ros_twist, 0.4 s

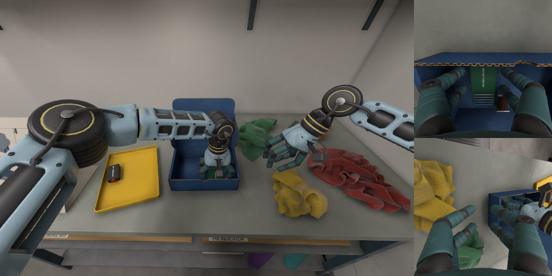R 451 -203 966, -1 43 -90, -1 90 43, 24, tips 18 -20 131, 19 20 131, -19 20 131, -19 -20 131. L 485 -34 855, 0 0 -100, -1 100 0, 60, tips 18 38 131, 19 -38 131, -19 -38 131, -19 38 131. Base. Camera 139 -2 1328, 76 0 -65, 0 -100 0

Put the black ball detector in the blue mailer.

right_twist: {linear: {x: 0.000, y: 0.000, z: 0.000}, angular: {x: 0.00, y: 0.00, z: 0.00}}
right_gripper: {position: 0.024}
right_thumb: {thumb_x: 0.000, thumb_y: 0.000, thumb_z: 0.000}
right_index: {index_x: 0.000, index_y: 0.000, index_z: 0.000}
right_middle: {middle_x: 0.000, middle_y: 0.000, middle_z: 0.000}
right_ring: {ring_x: 0.000, ring_y: 0.000, ring_z: 0.000}
left_twist: {linear: {x: -0.017, y: 0.082, z: 0.167}, angular: {x: 0.00, y: 0.00, z: 0.00}}
left_gripper: {position: 0.060}
left_thumb: {thumb_x: 0.000, thumb_y: 0.000, thumb_z: 0.000}
left_index: {index_x: 0.000, index_y: 0.000, index_z: 0.000}
left_middle: {middle_x: 0.000, middle_y: 0.000, middle_z: 0.000}
left_ring: {ring_x: 0.000, ring_y: 0.000, ring_z: 0.000}
cmd_vel: {linear: {x: 0.000, y: 0.000}, angular: {z: 0.000}}
